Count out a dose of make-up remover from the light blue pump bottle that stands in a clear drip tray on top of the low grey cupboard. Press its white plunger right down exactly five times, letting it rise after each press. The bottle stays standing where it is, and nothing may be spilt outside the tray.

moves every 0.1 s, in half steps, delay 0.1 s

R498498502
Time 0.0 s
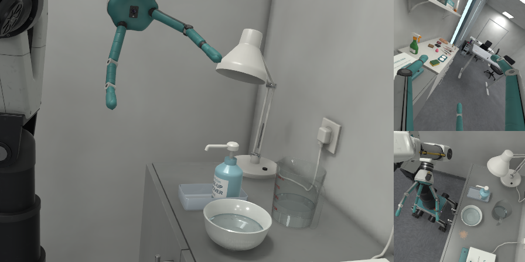C517 R487518393533535412406501466175t500404700i583548700m417548700e469423402

Rt500512505i495498503m505497503
Rt500556515i474488510m524486510
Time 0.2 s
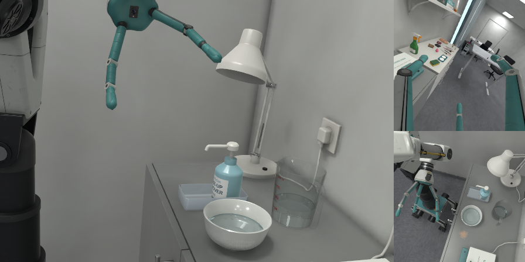C517 R487518393533535412406501466175t500407701i582548700m418547700e469423402

Rt500601509i444473514m554468514
Rt500628484i433468511m563462511
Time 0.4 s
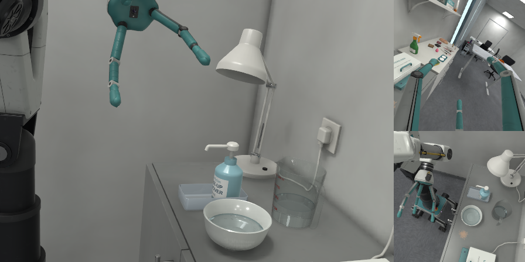C517 R487518393533535412406501466099t500465715i556535710m443533710e469423402

Rt500610462i442471502m555467503
Rt500562468i467483498
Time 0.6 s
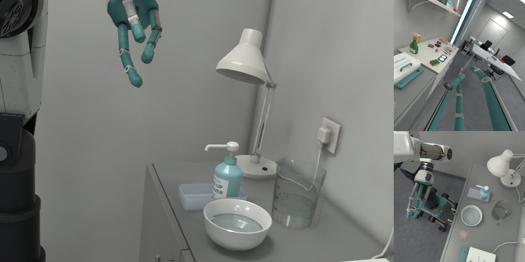C517 R487518393533535412406501466046t500551693i512514715m483508715e469423402

Rt500521486i489494499m511494498
Ri499499499m503499499
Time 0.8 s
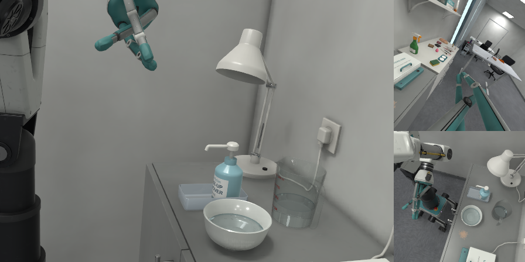C517 R487518393533535412406501466045t500573678i502509714m495500714e469423402

Rt500481512i496495489m501501489
Rt500454519i504497464m500502466
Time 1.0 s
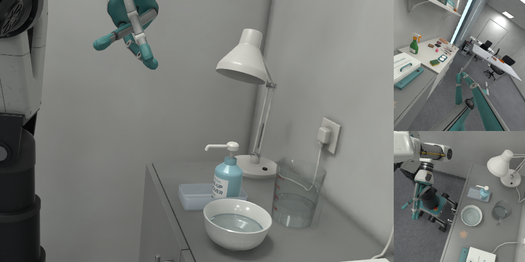C517 R487518393533535412406501466040t500567682i500508711m496499711e469423402

Rt500442518i512500441m493507442
Rt500448511i513501451m487512448
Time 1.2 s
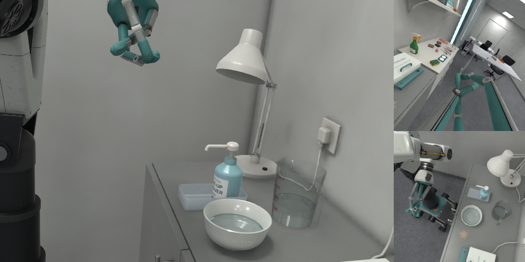C517 R487518393533535412406501466015t500531696i505505678m499497675e469423402

Rt500472504
Rt500487501i505503493m499505488
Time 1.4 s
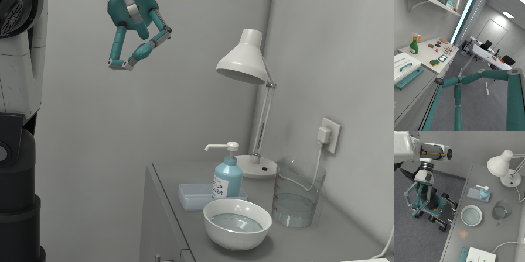C517 R487518393532535412406501466007t500503701i511507652m488506648e469423402

Rt500497499i502501494m498502498
Rt500497500
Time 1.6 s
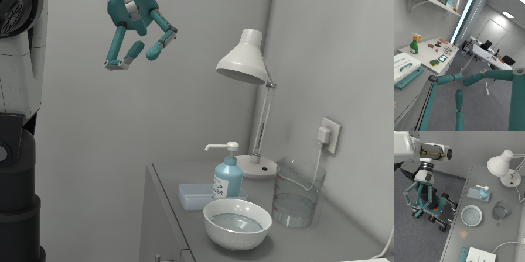C517 R487518393533535412406501466010t500503699i514508650m487507646e469423402

R500502512502498500500
R504508523506494503500
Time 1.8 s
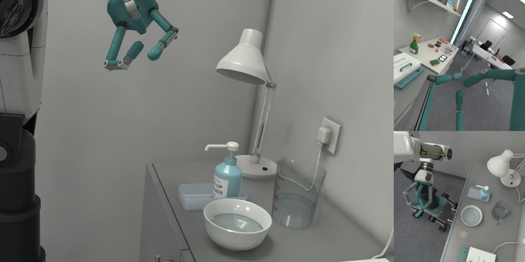C517 R487518393533535412406501466008t500500700i513508646m486508646e469423402

R512516543511490506500
R520524559518484511500
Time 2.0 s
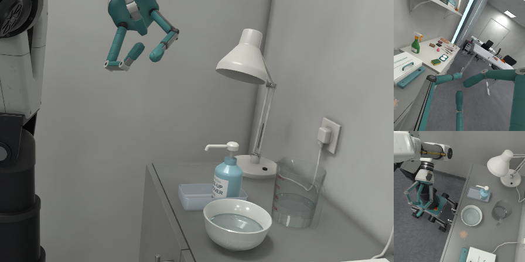C517 R488519396534537414407501464008t500500700i513508646m486508646e469424402

R529532574524476515500
R533538585526472515500
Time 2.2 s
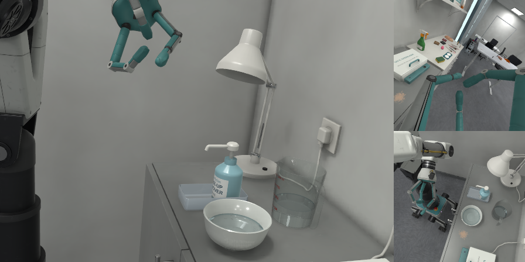C517 R490522402537544418409500459008t500500700i513508646m486508646e471425402

R536540592528466515500
R539542599528464513500e523518494
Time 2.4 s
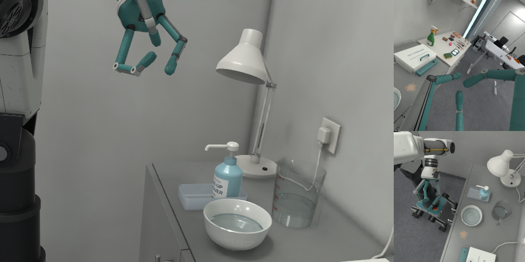C517 R494526409542551425413499451008t500500700i513508646m486508646e473426402

R539542599528462513500e524518492
R539542597526462511500e526520493
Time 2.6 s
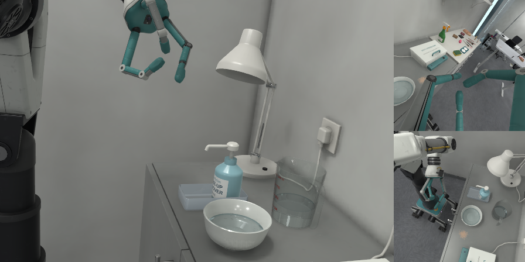C517 R498530418547558434418500442008t500500700i513508646m486508646e475427402

R540544595524460511500e530522491
R540546593523458508500
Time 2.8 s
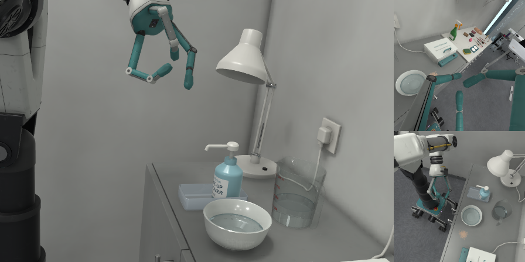C517 R501534426552564443425502434008t500500700i513508646m486508646e477429402

R540546593523458508500
R540546593521458506500
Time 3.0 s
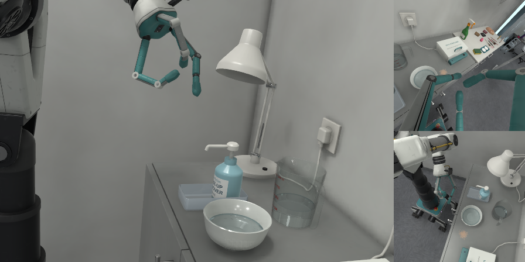C517 R505538434556568453433504426008t500500700i513508646m486508646e480431402

R540548593521458506500
R540550591521456506500
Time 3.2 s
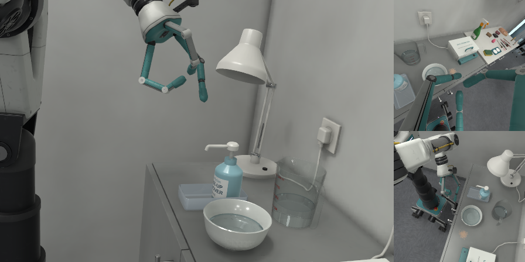C517 R509543442559572464442508419008t500500700i513508646m486508646e483434402

R538552590522456504500e535536488
R538552590522456504500e534538490
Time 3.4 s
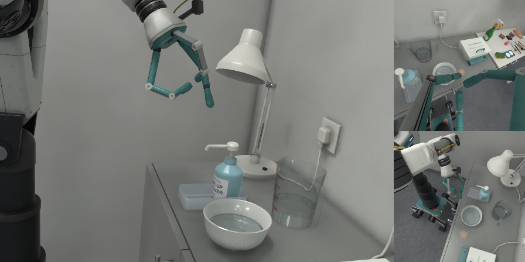C517 R513547450562575475452511413008t500500700i513508646m486508646e486437401

R536554592520456502500
R535554596520456502500
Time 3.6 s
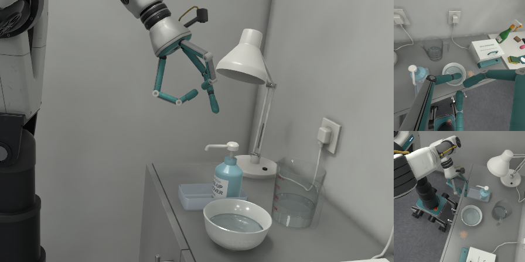C517 R516552458563576487462516409009t500500700i513508646m486508646e489440401

R533556596520456502500
R533556596522456502500
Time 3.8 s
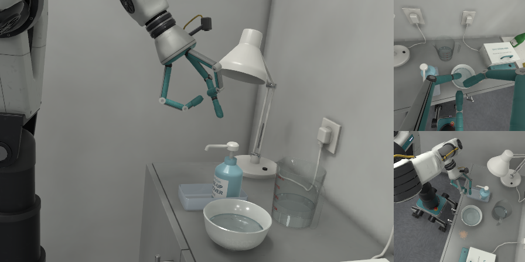C517 R519556466564577499473521406009t500500700i513508646m486508646e493444402

R533556596522456502500e541558485
R533556596522456502500e541560485
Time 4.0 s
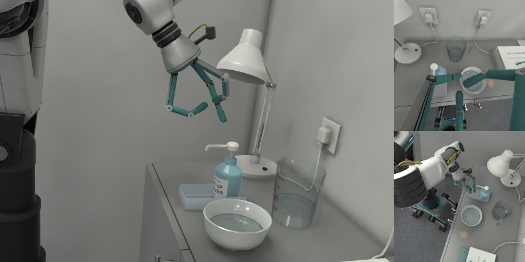C517 R522561475562577511485526405009t500500700i513508646m486508646e496448401

R532554591520458502500e539562487
R531552585518460501500e539562487
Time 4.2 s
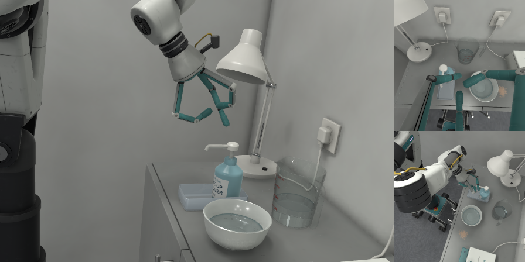C517 R525566483560577523496531405009t500500700i513508646m486508646e500453401

R529546574516464499500e533558486
R525540564514470499500e529552487
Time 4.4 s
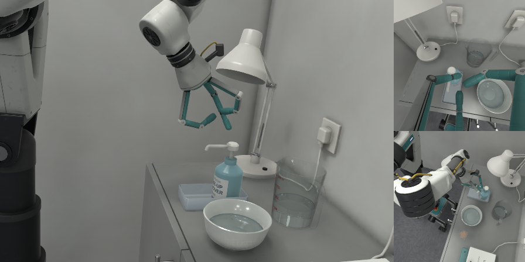C517 R528570490557576532506535407009t500500700i513508646m486508646e502458400

R519530550513476498500e522544490
R515524539508482499500
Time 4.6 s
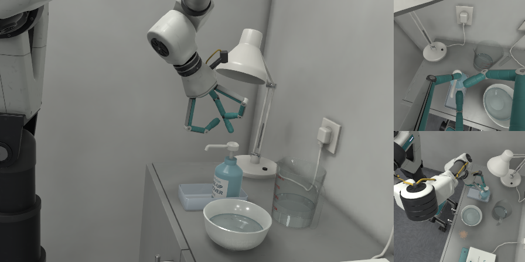C517 R529573495554574539513539409009t500500700i513508646m486508646e504462400

R509516526506488499500
R505508515
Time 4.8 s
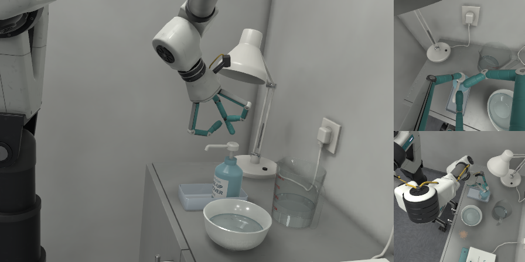C517 R531574498553573543516540410009t500500700i513508646m486508646e506464400

hold
hold
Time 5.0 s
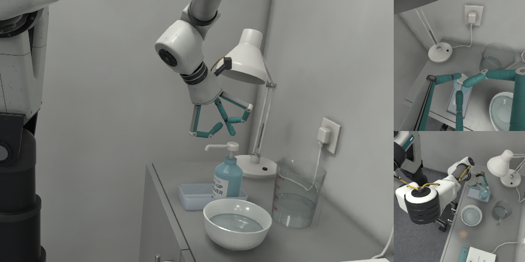C517 R531575498552573544517541411009t500500700i513508646m486508646e506465400

hold
hold
hold
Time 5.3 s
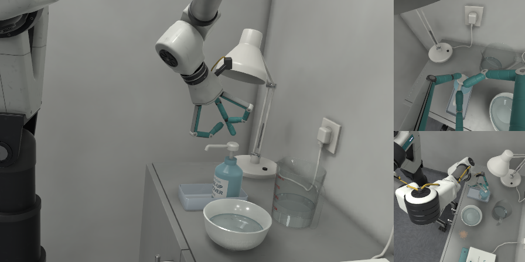C517 R531575498552573544517541411009t500500700i513508646m486508646e506465400

R495496503
hold
R495496505
hold
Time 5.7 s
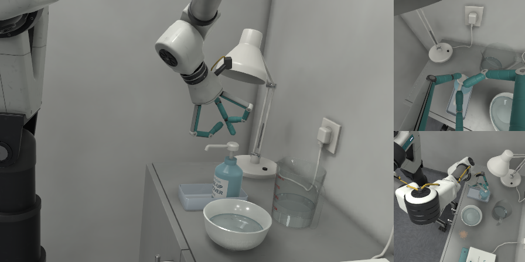C517 R531575499552573544517541411009t500500700i513508646m486508646e506464400

hold
hold
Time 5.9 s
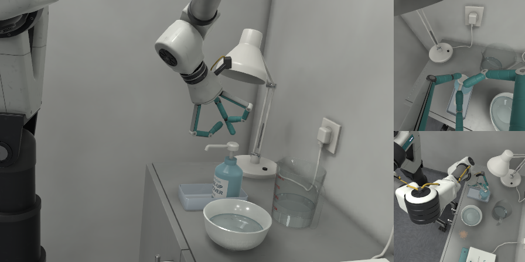C517 R531575499552573544517541411009t500500700i513508646m486508646e506464400

R501512496
R504524491
R506538489
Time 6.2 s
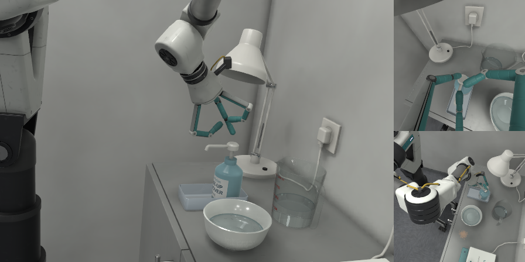C517 R531575499552573544517541411009t500500700i513508646m486508646e506466400

R503542494e515534497
R500542498e514534503
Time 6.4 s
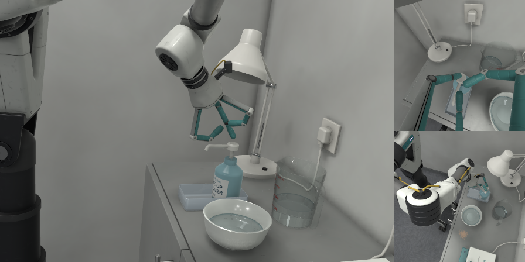C517 R532579497552573544517541411009t500500700i513508646m486508646e508469399

R498540502e513532506
R496538501
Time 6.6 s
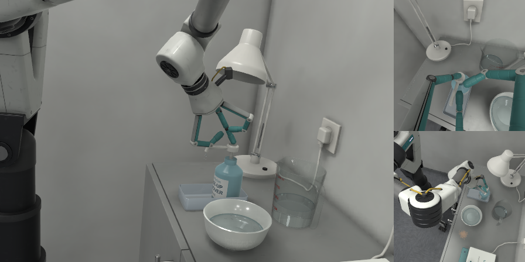C517 R532582497552573544518542411008t500500700i513508646m486508646e509471400

R498536502
R496532501
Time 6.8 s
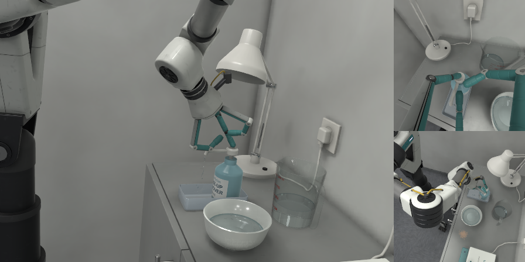C517 R532583497553572545518542411009t500499699i513508646m486508646e509472400

hold
hold
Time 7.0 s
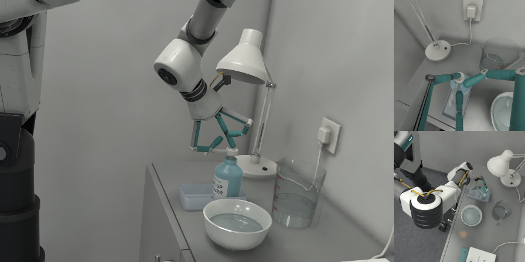C517 R532583497554571545518542411010t500498700i513508646m486508646e509473400

Rt500503500
Rt500504500
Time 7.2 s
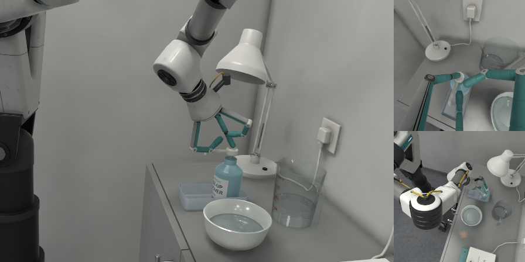C517 R532583497554571545518543411010t500497700i513508646m486508646e509473400

hold
R497518506t500505500
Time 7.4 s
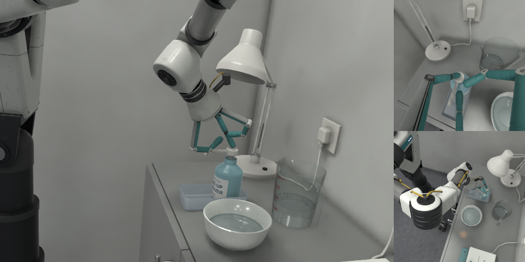C517 R532583497554571545518543411010t500498699i513508646m486508646e509473400

R497498506
R497480506t500505500e489470496
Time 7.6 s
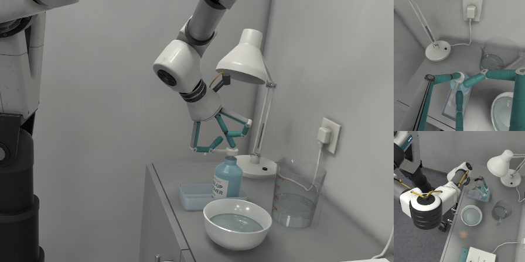C517 R532583497554571545518542411009t500498700i513508646m486508646e509473400

R497466504t500505500e483460491
R496462501e483462491
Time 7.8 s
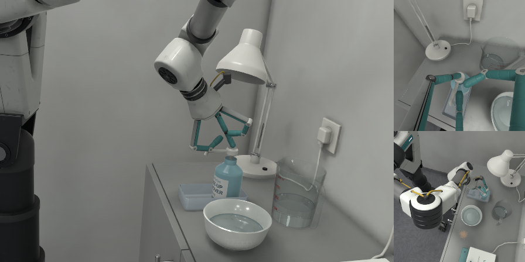C517 R532582497553572545518542411009t500501700i513508646m486508646e508470400

R496472501
R498490502t500501499
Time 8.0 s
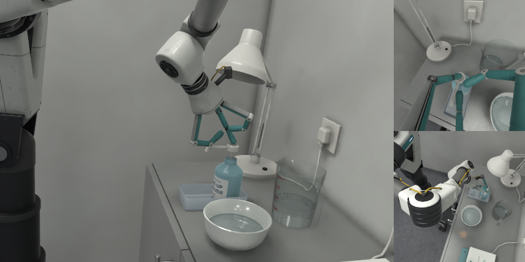C517 R532579497553573544517541411011t500503700i513508646m486508646e507467399

R498510502t500497500
R496530501
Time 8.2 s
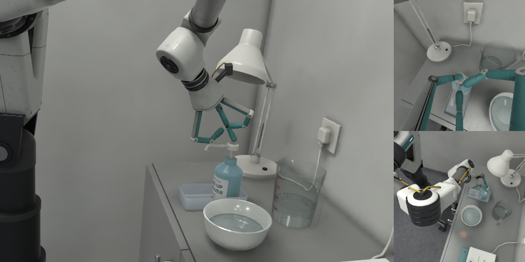C517 R532578497552573544517541411011t500504699i513508646m486508646e507467399

R496542499t500497500
R498542502e515536505
